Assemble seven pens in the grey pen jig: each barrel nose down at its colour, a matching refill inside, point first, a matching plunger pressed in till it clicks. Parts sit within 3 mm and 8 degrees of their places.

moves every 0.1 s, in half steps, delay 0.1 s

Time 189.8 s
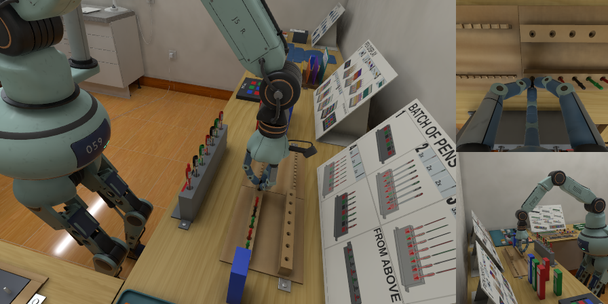C539 R527611358500600500430500428007t500490647i511506647m490505647e466487375

Rt500506500m505497500
Rt500503498i496498497m504498497
Rt500506496i491494494m510495494
Rt500510493i486492490m514492489
Rm514492491
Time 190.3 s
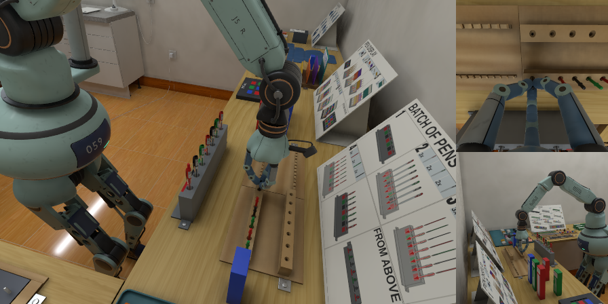C539 R527611358500600500430500428001t500493646i509505647m493504647e466487375

hold
Rm513494493
hold
Ri487491492m513494492
hold
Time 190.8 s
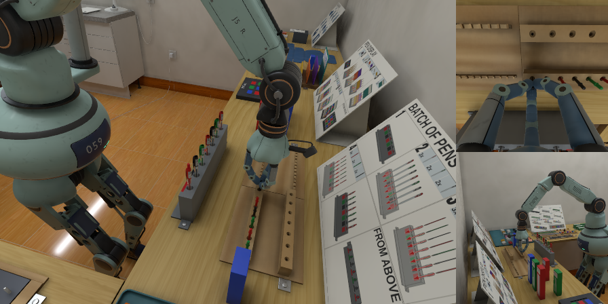C539 R527611358500600500430500428000t500493646i508505646m493503646e466487375

R500496500
R500478500
R498458499
R483440498
R467432498i487491491m513495492
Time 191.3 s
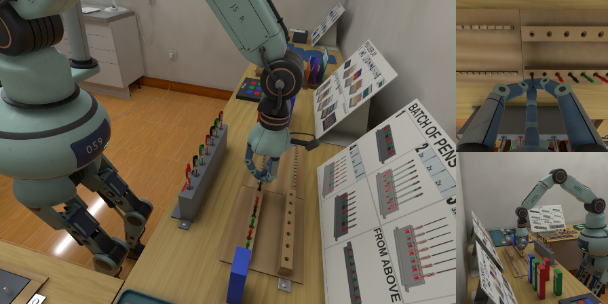C539 R526604358500600500430500428000t500493646i508505646m493503646e464484376

R454424496
R445422494
R439426494
R433430493
R429438494
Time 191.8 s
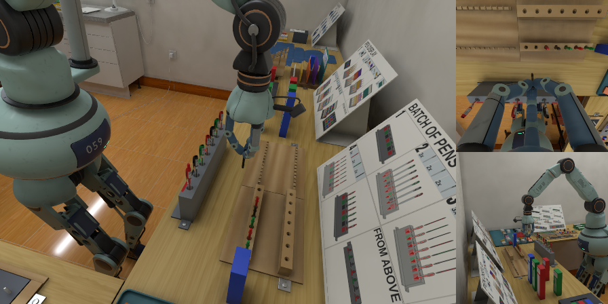C539 R512584356501600500430501429000t500493646i508505646m493503646e449467378

R426450492
R422464491
R424476491
R435488493
R448496496t500509495m513496492
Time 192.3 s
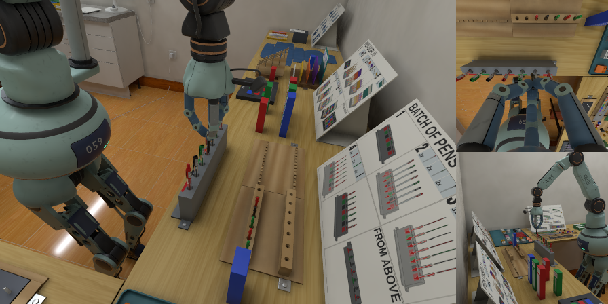C539 R492573354501600500430501428000t500493646i508505646m493503646e431454381

R471500499
hold
hold
R500500500500500502500
hold
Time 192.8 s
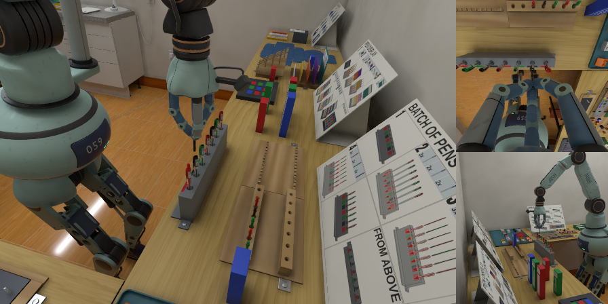C539 R486573354500600500430500428000t500493646i508505646m493504646e427452382

hold
hold
R503506497
R507514496
R505514497
R502512500
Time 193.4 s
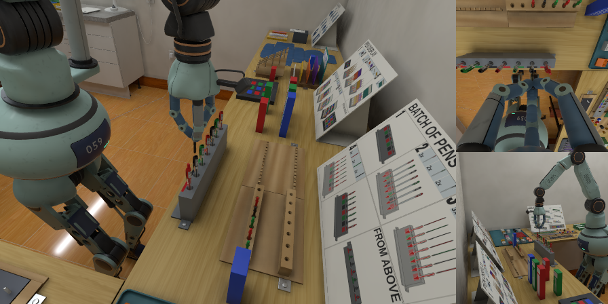C539 R487574353499600501430500428000t500493646i508505646m493504646e428453381

R498510500
R498510500
hold
hold
hold
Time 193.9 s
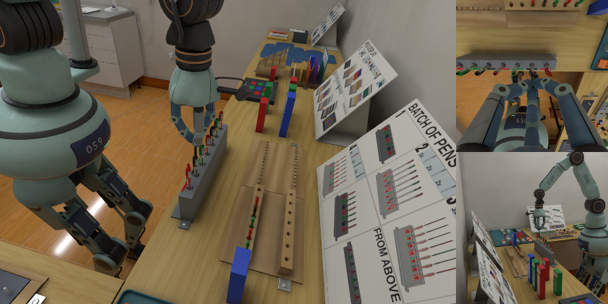C539 R487577353499600500430500428000t500493646i508505646m493504646e430454380

R500510500
R500518500
R500520500
R500518500t500507496i490493493m510497495
Rt500502499i496498498m503499499
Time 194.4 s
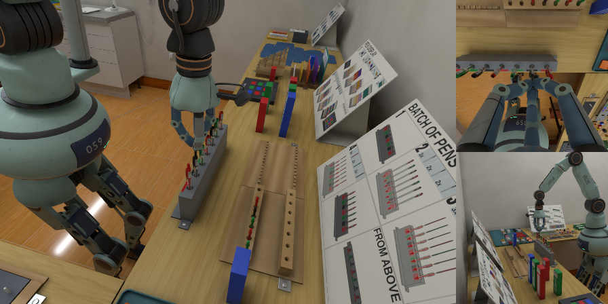C539 R487580353499600501430500429000t500493646i508505646m493504646e432455379

R500504500t500499500i501500500m499501500
Rt500497500i503501500m497502500
Rt500495500i504502500m496502500
Rt500491500i506504500m493504500
Rt500493500i504503500m495503500
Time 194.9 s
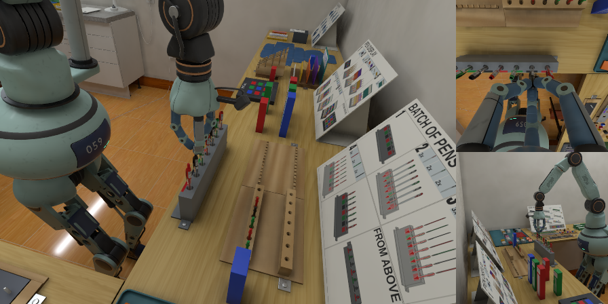C539 R487581353500600500430500428006t500490646i511506647m491505646e433455379

Ri502501500
hold
hold
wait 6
R500506502
R501510504t500504500i496498500m503498500
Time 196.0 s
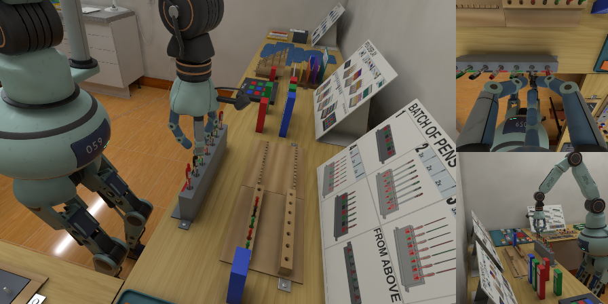C539 R487581353500600500430500428017t500483646i515508646m486508646e432455379

hold
R500502500i496498500m504498500
Rt500504500i495498500m504498500
Rt500504500i496498500m504498500
Rt500504500i495497500m504498500
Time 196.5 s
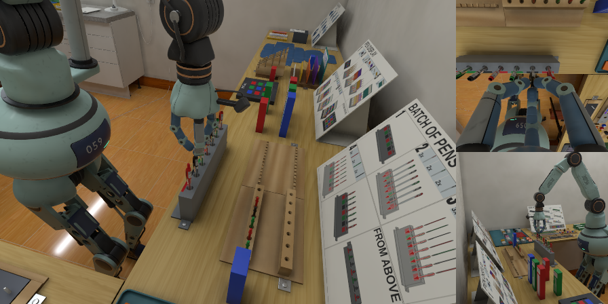C539 R487583354499600500430500428007t500488646i510506647m490506646e433456379

Rt500504500i495497500m504498500
Rt500499500i498499499m501499500
Rt500503498i495497496m505497497
Rt500506496i491495493m509495494
R500498500t500509496i489494493m511494493
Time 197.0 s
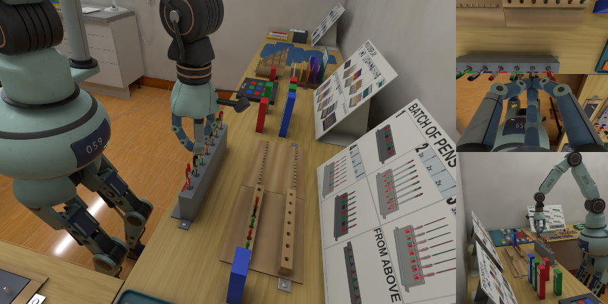C539 R487583354500600500430500428002t500490646i507504647m492504647e433456379

R500494498t500508496
R500490498t500506497i492496496m507496496
Rt500501499i497499499m503499499
Rt500498500i501500500m499501500
Rt500496500i503501500m497502500
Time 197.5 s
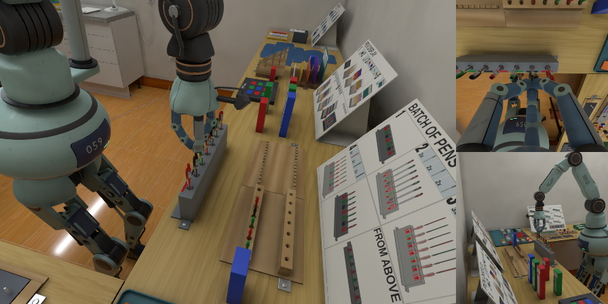C539 R487581354500600500430500428002t500491646i507504647m492504646e432455379

Rt500495500i504502500m496502500
Rt500494500i506504500m494504500
Rt500496500m496503500
hold
hold
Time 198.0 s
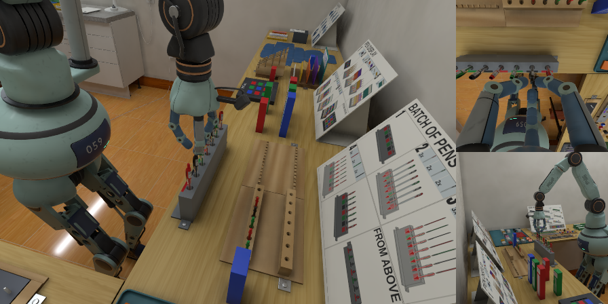C539 R487581354500600500430500428016t500484646i513508647m486508646e432455379

Rt500500501
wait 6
R500508500
R500516500
R502520500
R502518500
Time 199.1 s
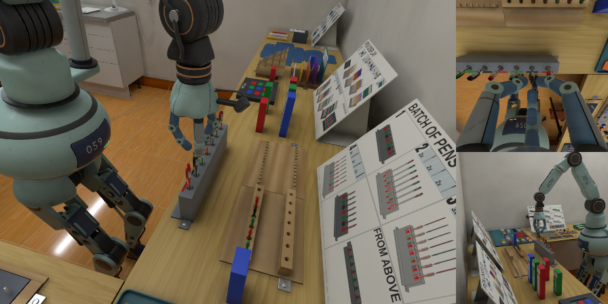C539 R487583354499600501430500429017t500484647i514508647m486508646e434456379

R500512500
hold
hold
Rt500506500i495498500m504498500
hold
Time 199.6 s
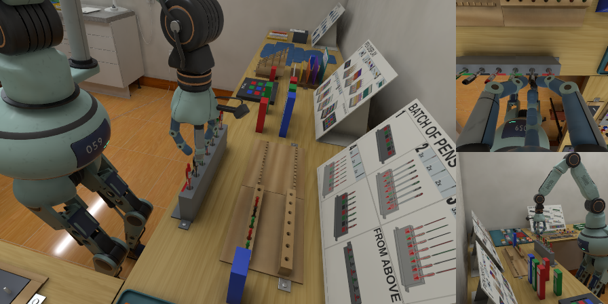C539 R487586354500600500430500429017t500484647i514508647m486508646e435457378

Rt500506500i495497500m504498500
Rt500506500i495497500m504497500
Rt500506500i495497500m504497500
Rt500506500i495497500m504497500
Rt500503498i497498498m502499498
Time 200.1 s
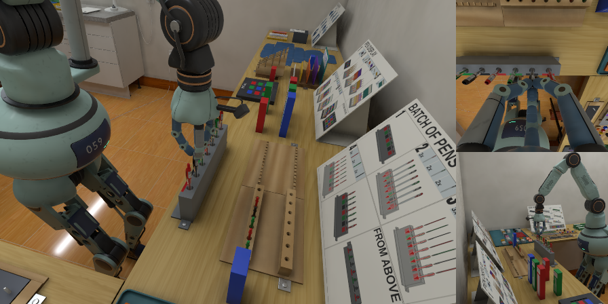C539 R487586354500600500430500428003t500492648i508505648m491505647e435457378

Rt500505496i493496495m507496496
Rt500508494i489493492m511494493
Rt500509495i488493492m512494493
Ri489494493m511494493
R500504500
